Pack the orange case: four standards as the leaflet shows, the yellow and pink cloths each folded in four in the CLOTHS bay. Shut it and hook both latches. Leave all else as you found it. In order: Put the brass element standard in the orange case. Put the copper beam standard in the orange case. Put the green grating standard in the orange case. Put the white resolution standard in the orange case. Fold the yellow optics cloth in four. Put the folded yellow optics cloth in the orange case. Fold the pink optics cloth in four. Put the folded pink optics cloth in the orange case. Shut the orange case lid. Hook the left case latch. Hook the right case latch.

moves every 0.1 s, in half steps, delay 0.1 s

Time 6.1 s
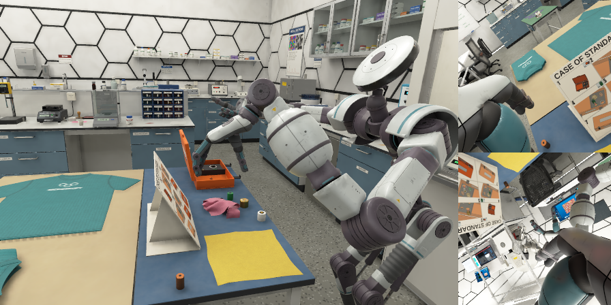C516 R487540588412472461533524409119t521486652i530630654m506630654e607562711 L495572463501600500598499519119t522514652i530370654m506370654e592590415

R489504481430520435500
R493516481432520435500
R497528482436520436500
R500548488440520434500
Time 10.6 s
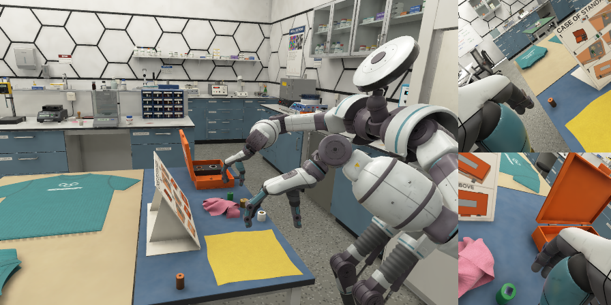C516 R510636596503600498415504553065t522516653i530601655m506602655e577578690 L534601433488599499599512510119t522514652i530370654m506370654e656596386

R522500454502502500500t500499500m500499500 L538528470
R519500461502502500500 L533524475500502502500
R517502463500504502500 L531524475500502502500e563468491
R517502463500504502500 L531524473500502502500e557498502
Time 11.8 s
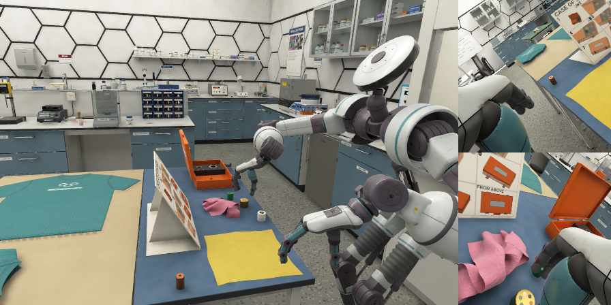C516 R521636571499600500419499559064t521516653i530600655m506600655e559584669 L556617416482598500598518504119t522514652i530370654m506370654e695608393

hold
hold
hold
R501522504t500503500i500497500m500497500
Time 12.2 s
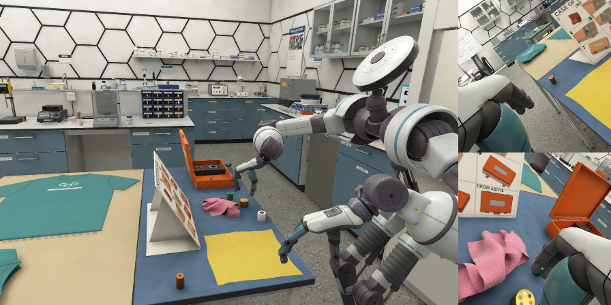C516 R521636572500600500419500559064t521516653i530600655m506600655e559584669 L556616416483598499598517504119t522514652i530370654m506370654e695608393

R501544510t500505500i500495500m500495500
R502564512i500495500m500495500
R501564506t500508499i500495499e511518507
R502556502t499500500i500498500e508516503
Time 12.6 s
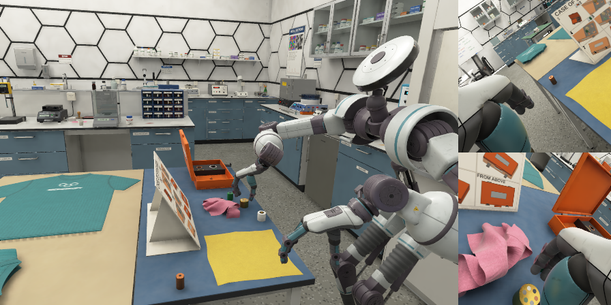C516 R521645573500600500419500559054t522521653i530596655m506595655e561587670 L556616416483598499598517504119t522514652i530370654m506370654e695608393

R500538500t500499500
R500520500i500501500
hold
hold
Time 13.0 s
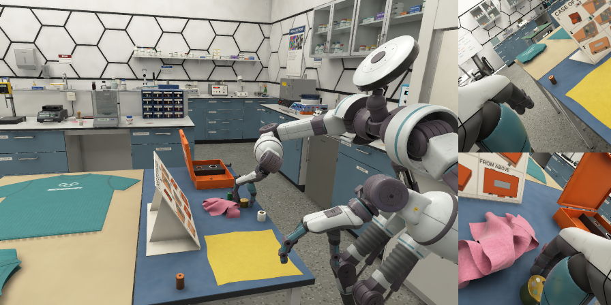C516 R522652573500600500419500559053t521521653i530594655m506595654e563590670 L556616416483599499598517504119t522514652i530370654m506370654e695608393

R500500500
hold
R500504500
R500506500
R500508500
R500506500
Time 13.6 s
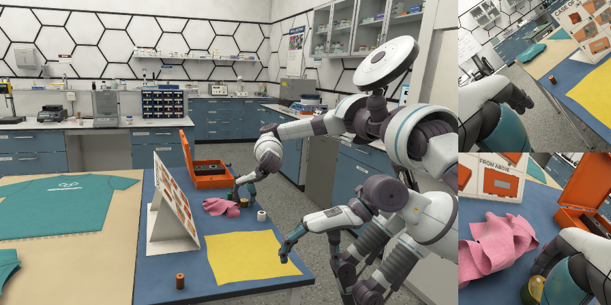C516 R521653573500600500419500559053t521521653i530595654m506595654e563591670 L556616416483599499598517504119t522514652i530370654m506370654e695608393

R500506500
R500508500
R500508500
R500500500
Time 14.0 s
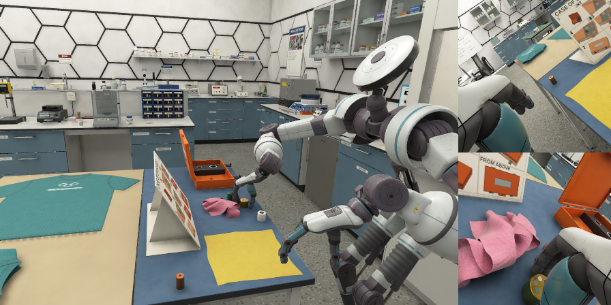C516 R521654573500600500419500559053t521521653i530595654m506595654e563591670 L556616416483598499598517504119t522514652i530370654m506370654e695608393

hold
R500500500
hold
hold
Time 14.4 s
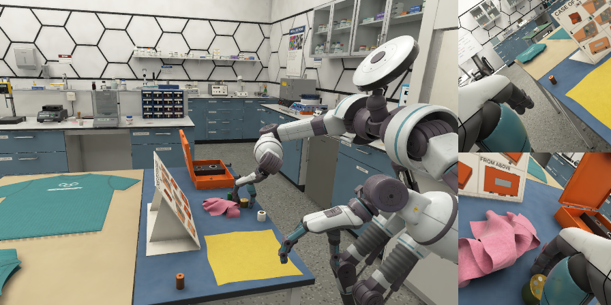C516 R521654573500600500419500559053t521521653i530595654m506595654e563591670 L556616416483599499598517504119t522514652i530370654m506370654e695608393

hold
R500492500t500503500i500498500m500497500
R500486498t500506500i500494500m500494500
R500486498t500509500i500491500m500491500
Rt500511500i500489500m500490500
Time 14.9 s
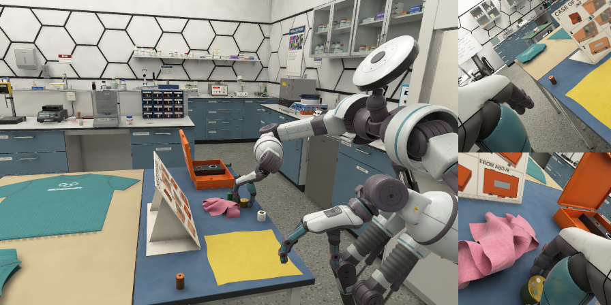C516 R521652573500600500419500559042t522526653i530589654m506589655e563591670 L556616416483599499598517504119t522514652i530370654m506370654e695608393

Ri500495500m500495500
Rt500498500i501500500m500499500
Rt501511497i500493498m500496498
Rt502525493i500483495m500491496
Rt503535488i499478493m500488495
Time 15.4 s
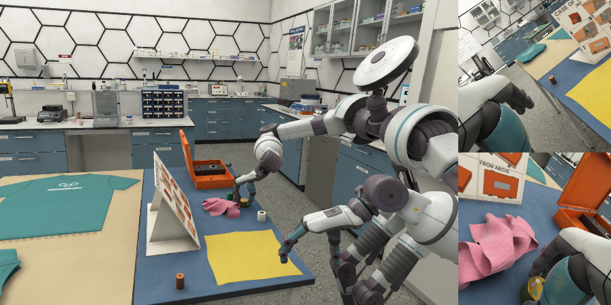C516 R522652573500600500419500559033t522530653i530584654m506585654e563591670 L556616416483599499598517504119t522514652i530370654m506370654e695608393

Rt503531490i499481494m500489496
Rt502525494i499484496m501490498
Rt502523494m501491498
R500498500
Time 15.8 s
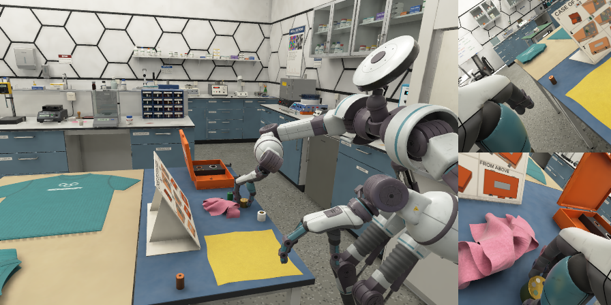C516 R522652573500600500419500559032t522531653i530584654m505584654e563591670 L556616416483598499598517504119t522514652i530370654m506370654e695608393

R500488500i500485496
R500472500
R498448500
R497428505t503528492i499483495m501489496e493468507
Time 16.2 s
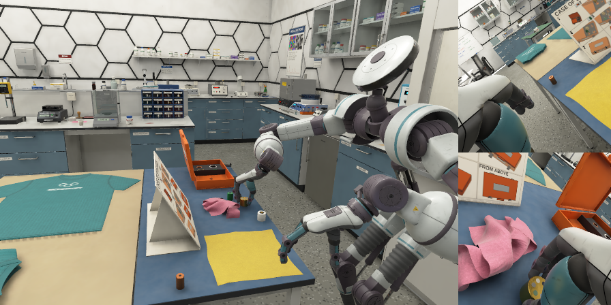C516 R522648573500600500419500559033t521531653i531583654m506584655e562590670 L555616416483599499598517504119t522514652i530370654m506370654e695608393

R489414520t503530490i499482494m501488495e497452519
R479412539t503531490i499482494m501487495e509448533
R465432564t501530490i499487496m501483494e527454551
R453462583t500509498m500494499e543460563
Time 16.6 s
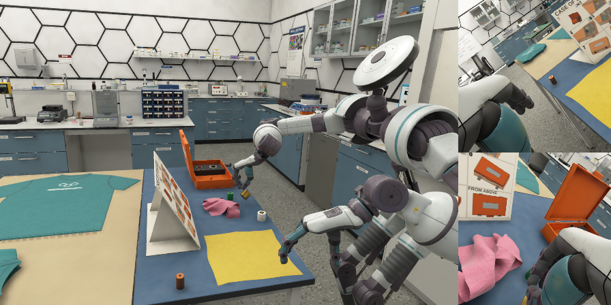C516 R518632578499600500419499559000t524553647i530568650m506575651e562582673 L556616416483598500598517504119t522514652i530370654m506370654e695608393

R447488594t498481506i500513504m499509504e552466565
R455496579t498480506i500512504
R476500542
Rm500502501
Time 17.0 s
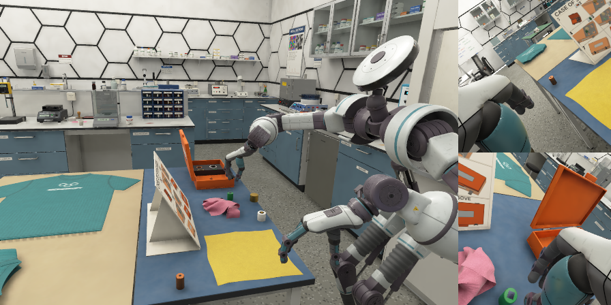C516 R509629595500600500419500559021t522538652i530579654m506580654e571575685 L556616417483598500598517504119t522514652i530370654m506370654e695608393

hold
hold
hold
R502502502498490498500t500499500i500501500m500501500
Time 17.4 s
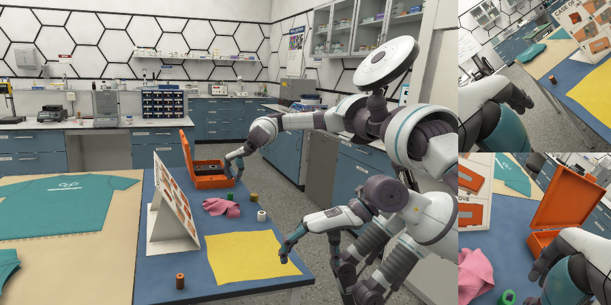C516 R508629594500600500419500559026t521534653i530581654m506581655e572575686 L556616416483599500598517504119t522514652i530370654m506370654e695608393

R506502499493480497500t500496500i500505500m500504500
R510502499491472495500t500492500i500508500m500508500
R512502498489468493500t500490500i500510500m500510500
R512502500489464492500t500489500i500511500m500511500
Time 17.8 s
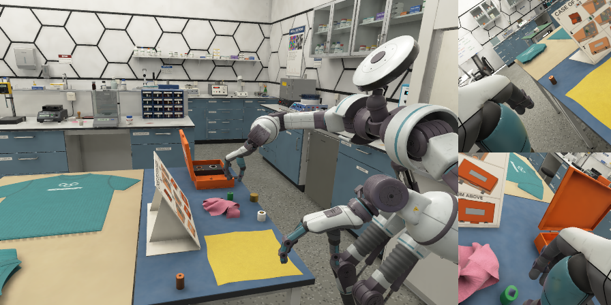C516 R510629594504600496410505544041t521527653i530589655m506589655e577573691 L556616416483598500598517504119t522514652i530370654m506370654e695608393

R510504501487462492500t500490500i500511500m500510500
R510504499487462494500i500507500m500507500
R510504499487464494500t500496500
R512504498487464492500
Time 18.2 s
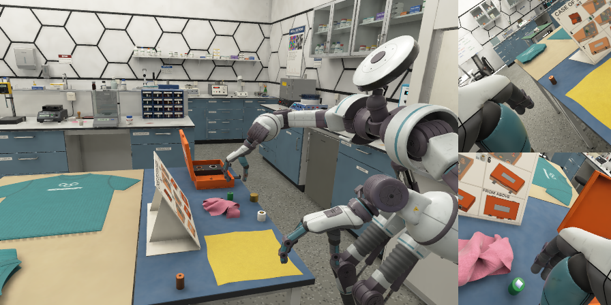C516 R513630593511599490402513518061t521518653i530599655m506599655e585571698 L556616416483598500598517504119t522514652i530370654m506370654e695608393

R510504499487464492500e534480525
R510504499487464492500
R510504499487462494500
R512506498489462492500
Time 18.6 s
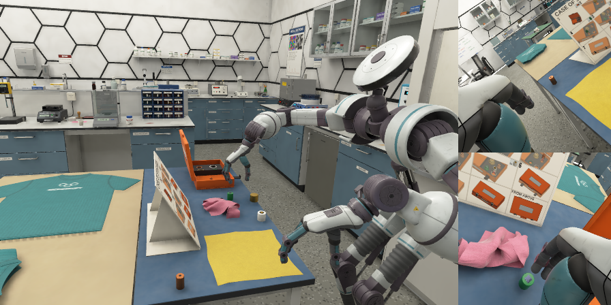C516 R515631593519597486402518495062t521517653i530599655m506599655e590568701 L556616416483598500598517504119t522514652i530370654m506370654e695608393

R510504499489464492500
R510504497487464492500
R510506499487464492500
R510506499487464492500
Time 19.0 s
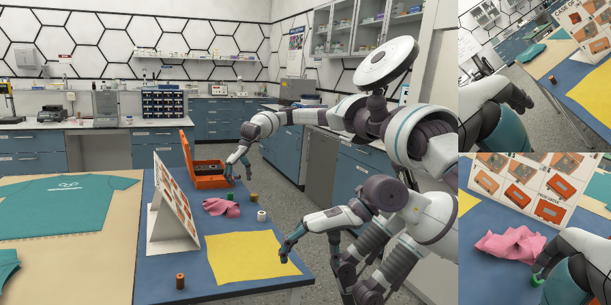C516 R518632592528595485408522468062t521517653i530599655m506599655e593567703 L556616416483598500598517504119t522514652i530370654m506370654e695608393

R510506499489464493500
R510504497489464493500
R511504494489464492500
R509504495487464492500e487504492
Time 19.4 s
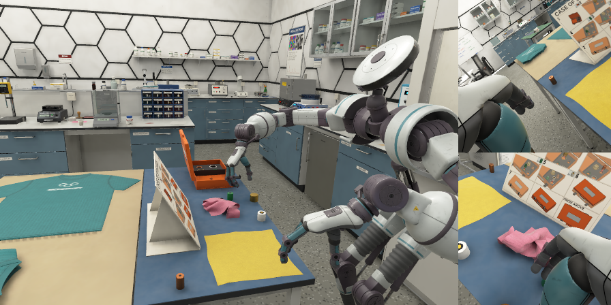C516 R521632592538591486423523441062t521517653i530599655m506599655e593569703 L556616416483598499598517504119t522514652i530370654m506370654e695608393

R510506497487464492500
R510504497489462492500
R511506494489462492500
R509504495489464493500
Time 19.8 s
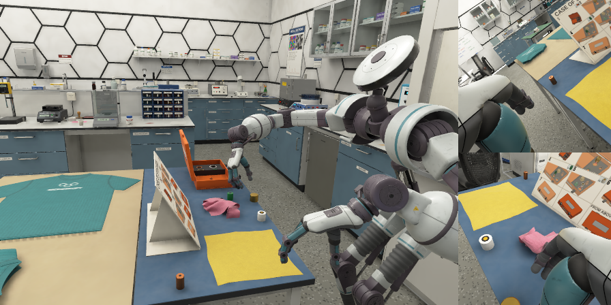C516 R523633591545588489440521423062t521517653i530599655m506599655e590570701 L556616416483599499598517504119t522514652i530370654m506370654e695608393

R511506494489464493500
R512506496491464491500
R511506494491464491500
R509504495489464492500
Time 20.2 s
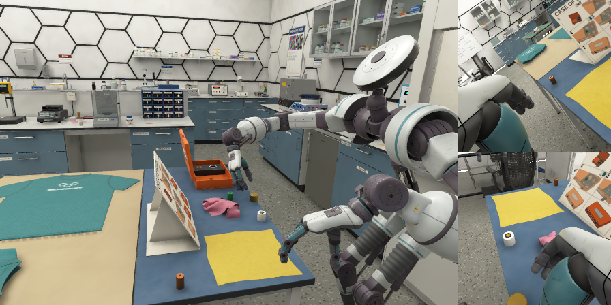C516 R526634590552585495462517409062t521517653i530599655m506599655e585574697 L556616416483599499598517504119t522514652i530370654m506370654e695608393

R511504494489462492500e466516471
R511504494489462492500
R511504492491464491500
R511506494491464491500
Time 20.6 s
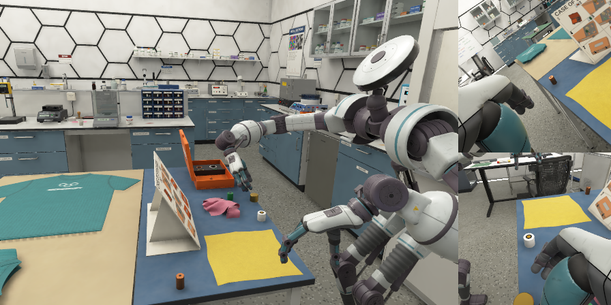C516 R528635590557582502488510401062t521517653i530599655m506599655e579578691 L556616416483599499598517504119t522514652i530370654m506370654e695608393

R513506494491464493500
R511506494491466493500
R509504495491470493500
R508502497493476495500
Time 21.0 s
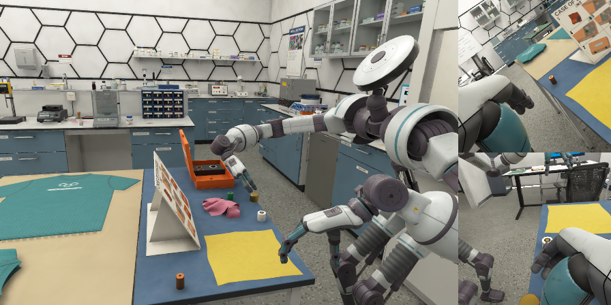C516 R531636589559580511515502401062t521517653i530599655m506599655e572583683 L556616416483599499598517504119t522514652i530370654m506370654e695608393

R506502497495482497500
R504500497498490498500
R502500498500496498500
R500500500
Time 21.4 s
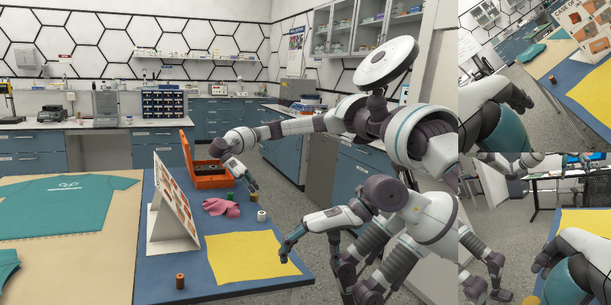C516 R532636589560579514524500403062t521517653i530599655m506599655e570584681 L556616416483599499598517504119t522514652i530370654m506370654e695608393

hold
R500502502
R505512503e501494504
R511524505e505500505
R515540506e511510507
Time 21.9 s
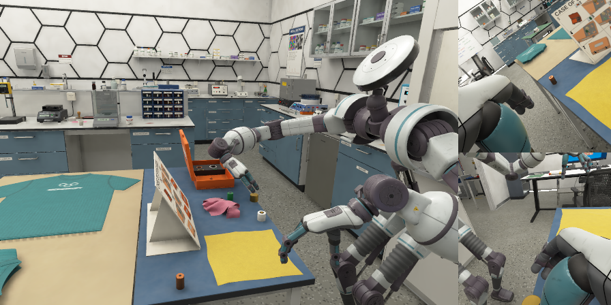C516 R532637589560579515524500403062t521517653i530599655m506599655e570584681 L556616416483599499598517504119t522514652i530370654m506370654e695608393

R517552508e513516506
R513554506
R507548503
R504538501
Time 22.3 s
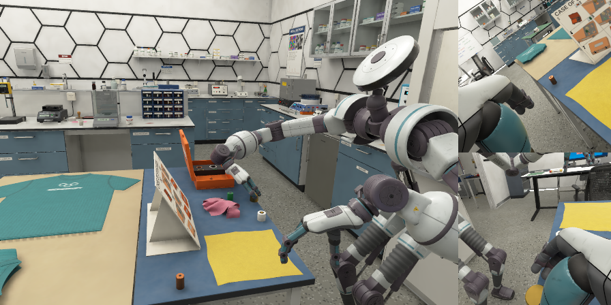C516 R535646590560579515524500403062t521517653i530599655m506599655e572587682 L556616416483599500598517504119t522514652i530370654m506370654e695608393

R502526502
R500512500
hold
hold
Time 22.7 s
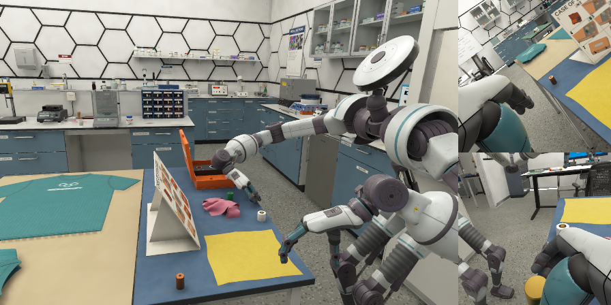C516 R535651590560579514524500403062t521517653i530599655m506599654e572589681 L556616416483598499598517504119t522514652i530370654m506370654e695608393

hold
Rt500505500i500497500m500497500
R500500500t500508500i500493500m499493500
Rt500511500i500490500m499490500
Rt500511500i500489500m500488500
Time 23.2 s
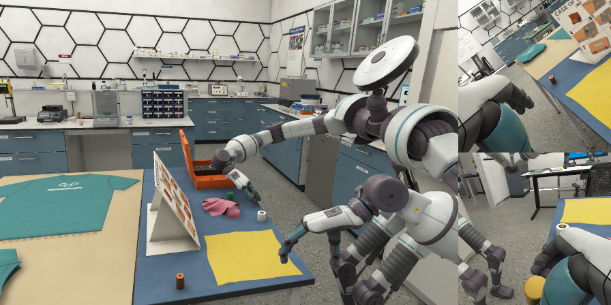C516 R535651590560579514524499403052t521522653i530594655m506595654e572589681 L556616416483599499598517504119t522514652i530370654m506370654e695608393

Rt500510500i500489500m500488500
Rt500501500i500498500m500499500
Rt501511497i500493498m500497498
Rt503525492i500485495m500493496
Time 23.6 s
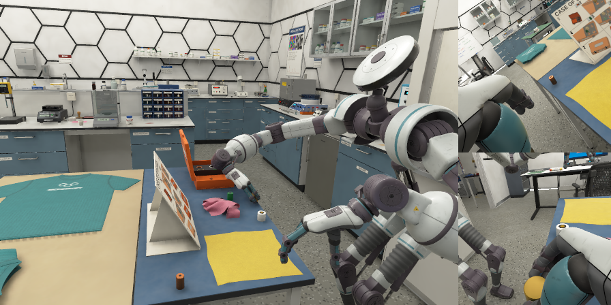C516 R535651590560579514524500403036t521530653i530585654m506588654e572589681 L556616416483598499598517504119t522514652i530370654m506370654e695608393

Rm500492497
Rt502522494i500485496m500491498
Rt502523494i499484496m500490498
Ri499485496
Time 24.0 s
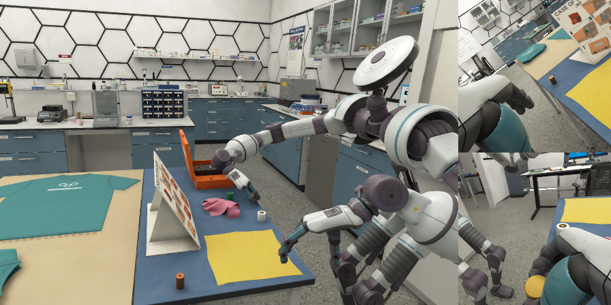C516 R535652591560579514524500403033t522532652i530584654m506587654e572589681 L556616416483598499598517504119t522514652i530370654m506370654e695608393

Rt501522494i499486496m501491498
Rt501524494i500485496
R498500500t501523494i500486496
R494492499500500502500
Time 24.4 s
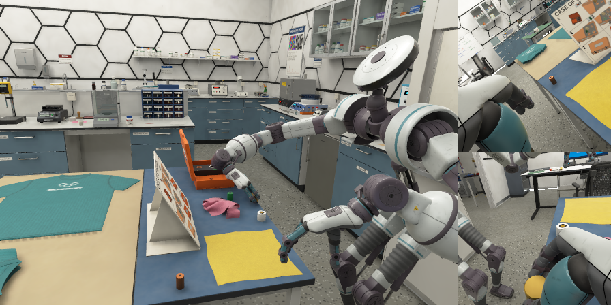C516 R535651591560579514524500403033t522531653i530584654m506587654e572589681 L556616416483598499598517504119t522514652i530370654m506370654e695608393

R489484495499500504500
R489478493497500510500t502526493i499484496m500490497
R491478491497500519500t503529491i499482495m500488497
R493478491494500529500t503533489i499479494m500487496
